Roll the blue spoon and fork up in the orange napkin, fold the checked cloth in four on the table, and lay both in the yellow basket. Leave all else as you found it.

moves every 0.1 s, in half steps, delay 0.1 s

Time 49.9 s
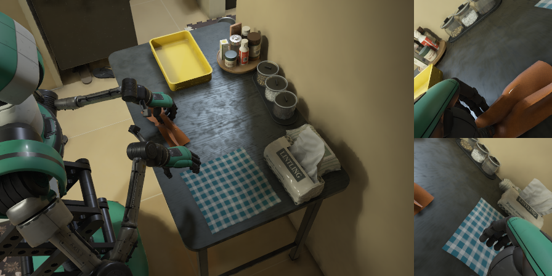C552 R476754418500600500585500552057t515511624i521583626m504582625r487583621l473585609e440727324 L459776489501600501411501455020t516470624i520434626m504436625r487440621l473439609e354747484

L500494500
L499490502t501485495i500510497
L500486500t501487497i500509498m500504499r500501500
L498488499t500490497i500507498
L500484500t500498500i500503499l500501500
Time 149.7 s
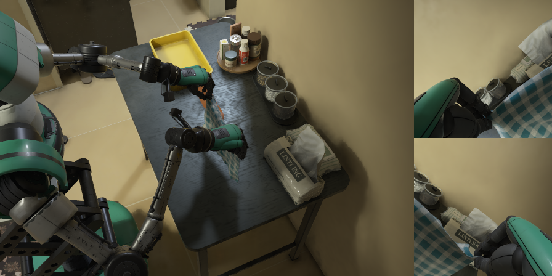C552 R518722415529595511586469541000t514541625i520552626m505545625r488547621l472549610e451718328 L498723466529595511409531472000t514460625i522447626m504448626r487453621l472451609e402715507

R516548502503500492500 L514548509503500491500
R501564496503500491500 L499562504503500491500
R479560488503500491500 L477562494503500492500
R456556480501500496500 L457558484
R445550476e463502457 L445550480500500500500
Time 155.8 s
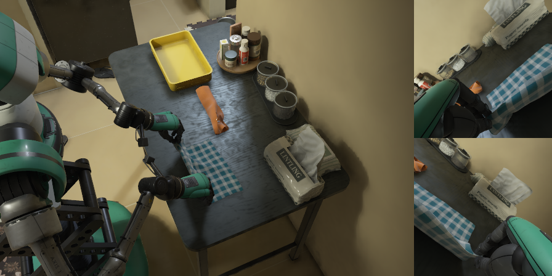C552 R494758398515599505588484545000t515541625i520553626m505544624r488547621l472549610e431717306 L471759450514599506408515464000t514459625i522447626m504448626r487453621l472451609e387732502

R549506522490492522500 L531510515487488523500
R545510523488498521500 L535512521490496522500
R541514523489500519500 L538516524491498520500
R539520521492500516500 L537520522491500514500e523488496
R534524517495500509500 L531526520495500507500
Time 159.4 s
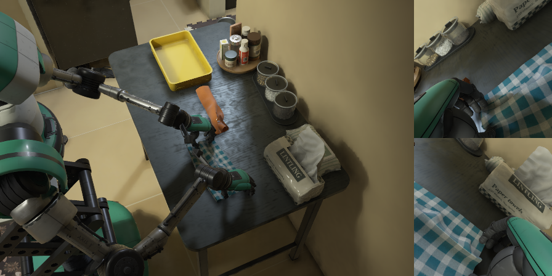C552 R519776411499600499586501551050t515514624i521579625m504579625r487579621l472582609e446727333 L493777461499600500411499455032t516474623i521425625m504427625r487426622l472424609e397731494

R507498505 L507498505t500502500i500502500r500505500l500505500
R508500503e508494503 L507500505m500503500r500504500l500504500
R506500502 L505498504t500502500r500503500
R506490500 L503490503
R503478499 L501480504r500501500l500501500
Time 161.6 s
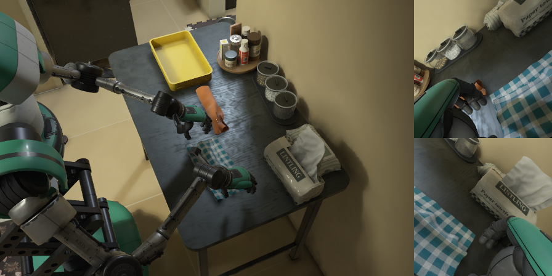C552 R519766407500600499585500552050t515514624i521579625m504579625r487579621l472582609e447723327 L489766463500600500410500457050t515485624i521420625m504421625r487421622l472418609e395729499

R483502553 L488492517500512500500
R477510575t500505500i500495500m500495500 L480490527500518500500
R480516573500502500500t500501500i500499500m500499500r500497500l500497500 L477488528500520500500
R485524552t500504499i500498500m500499500 L477490528500522500500
R492528527500502500500t500501500m500498500 L478490526500522500500
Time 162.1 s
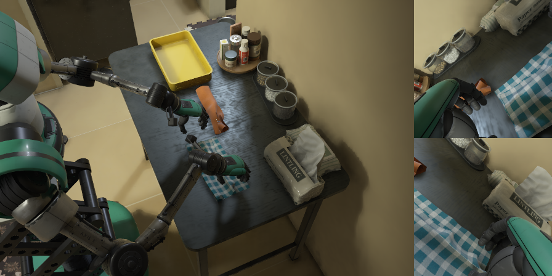C552 R516768420500600499585500552040t515519625i521574625m504574625r487574621l472577609e448727336 L485765467500600500406500467050t515485624i521420625m504421625r487421622l472418609e390727505

R497530509t500503500m500499500 L478488526500520500500
R497528501t500508499i500496500m500498500 L478488526500520500500
R498520499t500502500i500499500m500499500 L482490521499516502500
R500510500t500499500
R500502500 L497498501500502500500
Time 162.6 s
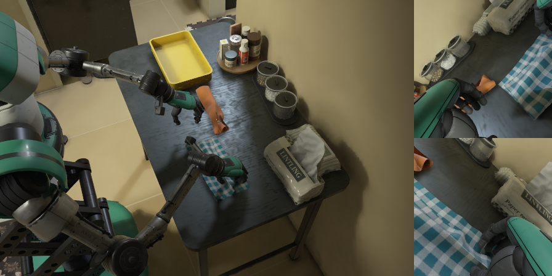C552 R514775423500600499586500551032t515525624i521571625m504572625r487573621l472575609e447729339 L480762474500600500401500485050t515485624i521420625m504421625r487421622l472418609e382724513

Rm500501500
L500500500
Rt500504500i500496500m500495500r500496500l500495500
Rm500495500
Rt500504500i500496500r500496500l500495500
Rt500504500i500496500m500495500r500496500l500495500
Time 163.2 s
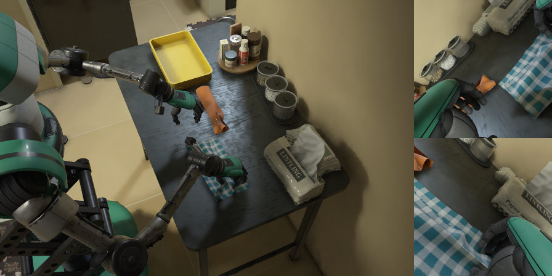C552 R514775423500600499586500551030t515524624i521569625m504569625r487570621l472572609e447729339 L480762474500600500401500485050t515485624i521420625m504421625r487421622l472418609e382724513

Ri500496500r500496500l500495500
Rt500503500i500496500m500495500r500496500l500495500
Rt500504500i500495500m500495500r500496500l500494500
Ri500495500m500495500r500496500l500494500
Rt500504500i500495500m500495500r500496500l501494500
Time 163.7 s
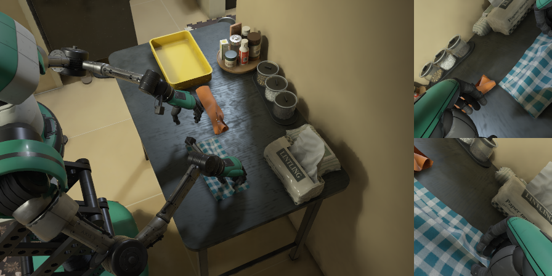C552 R514775423500600499586500551019t515529624i521563625m504562625r487565621l472564609e447729339 L480762474500600500401500485050t515485624i521420625m504421625r487421622l472418609e382724513

Rt500504500i500495500m500495500r500496500l501494500
Rt500504500i500495500m500495500r500496500l500494500
Rt500504500i500495500m500495500r500496500l500494500
Rt500504500i500495500m500495500r500496500l500494500
Rt499504500i500495500m500495500r500496500l500494500
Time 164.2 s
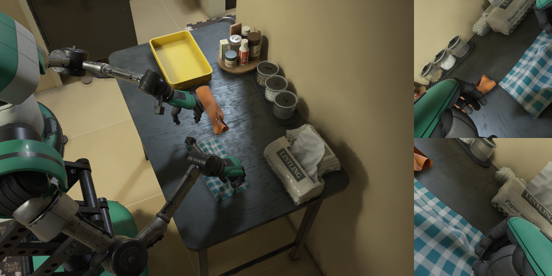C552 R514775423500600499586500551006t516535624i521556625m504555625r487558621l472555610e447729339 L480762474500600500401500485050t515485624i521420625m504421625r487421622l472418609e382724513

Rt499505500i500494500m500495500r500496500
Rt500505500i500494499m500494500r500495500
Rt500507499i500494498r500495500
Rt500507498m501496498r500493500
Rt500513496i499493497m501495497
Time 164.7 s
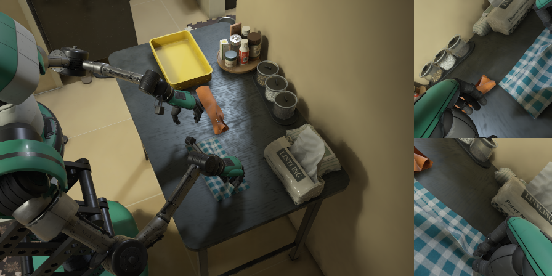C552 R515775423500600499586500551001t515535626i521551626m503551627r487553621l472549610e447729339 L480762474500600500401500485050t515485624i521420625m504421625r487421622l472418609e382724513

Rt501517495i499491497m501494497
Rt501517495i499490497m500493497
hold
hold
hold
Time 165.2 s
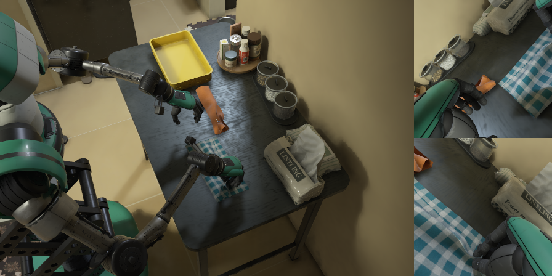C552 R514775423500600499586500551000t516537626i521550626m503549626r487547621l472549610e447729339 L480762474500600500401500485050t515485624i521420625m504421625r487421622l472418609e382724513

Rt500517494
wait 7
R500494500
R500484500
R502474501
R502472501
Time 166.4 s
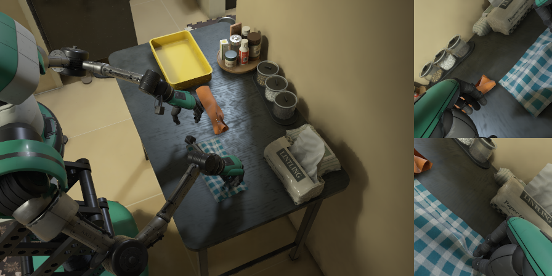C552 R514773423500600499586500551000t516537626i521550625m503548626r487547621l472549610e447729339 L480762474500600500401500485050t515485624i521420625m504421625r487421622l472418609e382724513

R500472500
R500472500
R500478500
R500488500
hold
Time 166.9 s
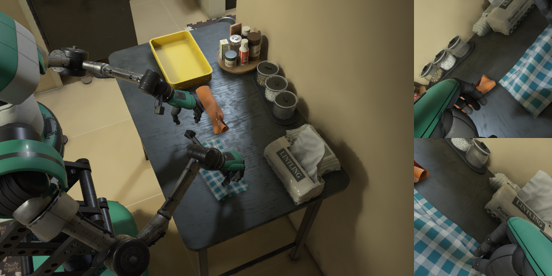C552 R515767423500600499586500551000t516537626i521550625m503548626r487547621l472549610e448727339 L480762474500600500401500485050t515485624i521420625m504421625r487421622l472418609e382724513

hold
R502498501t500516495r500501500
R504498501t499507497i499500500m500505500r499508502l498507501
R505496504t499490499i500517501m500517500r499520502l498519502
R505496504t499479499i500526501m500526500r499526501l499527501
R504496501t500476500i500525500m501526500r500524499l502525499
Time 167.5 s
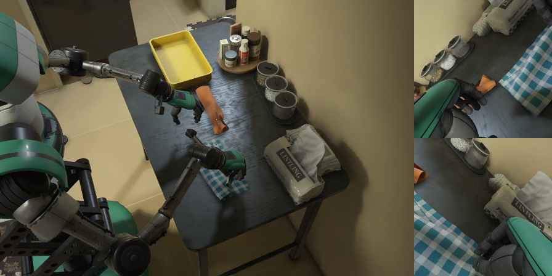C552 R516766424500600499586500551007t515535624i521557627m503557626r486559623l470561611e449727340 L480762474500600500401500485050t515485624i521420625m504421625r487421622l472418609e382724513

R504498501i500517498m501516499r501514498
R504496501t500494499m501508499r501508499l502507498
R505496504i500503499l501503499
R505496504
R504494501
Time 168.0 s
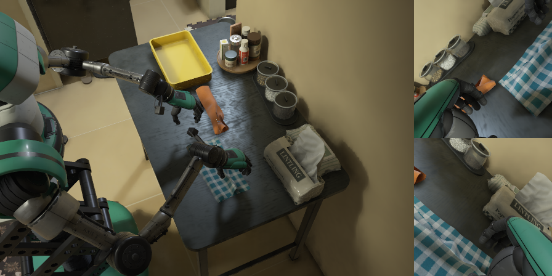C552 R517766424500600499586500551049t515515624i521579625m504579625r487579622l473581609e450727341 L480762474500600500401500485050t515485624i521420625m504421625r487421622l472418609e382724513

R507478492
R515462478
R523458449501498498500e507474462
R531466422500496500500e502470441
R535470404500494500500
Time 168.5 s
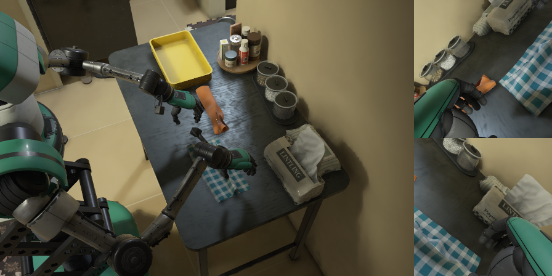C552 R521759417501600499585500552050t515515624i521579625m504579625r487580622l473582609e451724338 L480762474500600500401500485050t515485624i521420625m504421625r487421622l472418609e382724513

R537474398500492500500
R538474395500492500500
R538476395500494500500
R538476395500494500500
R535476402499492502500
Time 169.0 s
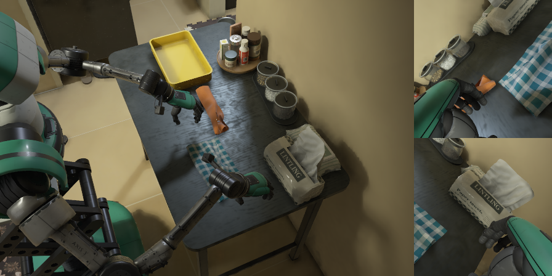C552 R530752391501600500582499557050t515515624i521579625m504579625r487580622l473582609e449716321 L480762474500600500401500485050t515485624i521420625m504421625r487421622l472418609e382724513

R523484438
R508492477
hold
hold
R500500500 L523498459500494500500
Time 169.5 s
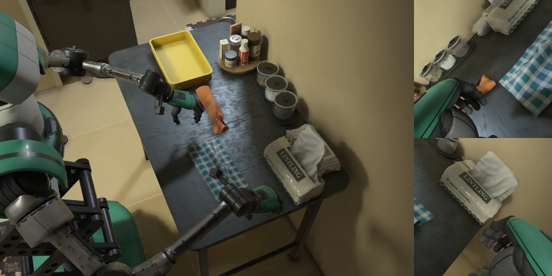C552 R534749380500600499580500560050t515515624i521579625m504579625r487580622l473582609e448712316 L480762474500600500401500485050t515485624i521420625m504421625r487421622l472418609e382724513

L545496416500486500500e572516443
L559496391500484500500e589514424
L558496393500482500500
L557496395500482500500
L556496399500484500500
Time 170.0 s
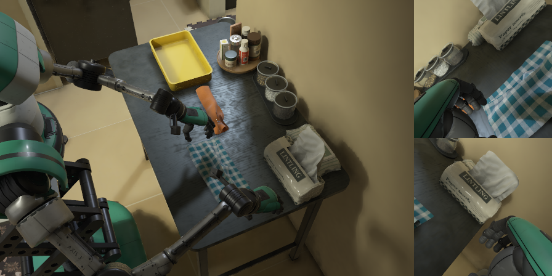C552 R534750380500600499580500560050t515515624i521579625m504579625r487580622l473582609e448711316 L491761453500600500404500472050t515485624i521420625m504421625r487421622l472418609e398727499

L553502406501486498500
L552510417501488496500
L547518428502488494500e545478429
L547520434502490494500e547464441
L547522441502492494500e546454442
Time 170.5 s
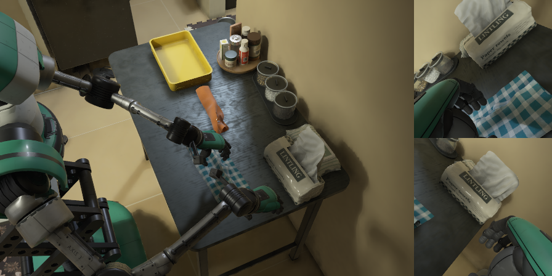C552 R534750380500600499580500560050t515515624i521579625m504579625r487580622l473582609e448712316 L505764431501600501408502461050t515485624i521420625m504421625r487421622l472418609e414724476

L544522444502492494500e541452440
L527512465e523468459
L511504487499498497500e507488486
hold
hold
